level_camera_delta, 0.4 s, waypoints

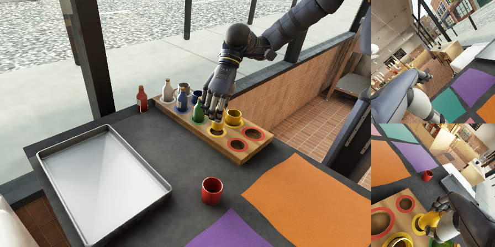R 120 382 562, 1 100 0, -47 1 -88, 32, tips 15 24 124, 21 71 125, 3 72 125, -13 66 122, -27 68 109. L 426 157 180, -37 91 -20, 79 42 44, 96, tips 15 12 123, 21 -106 124, 4 -106 125, -13 -107 122, -28 -104 102. Base. Camera 479, 3 60 80, 100 -4 0

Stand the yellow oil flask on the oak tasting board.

R501505501500500500486t501509498i499494499m500496499r500501500l500501500 L500500500 B500500500
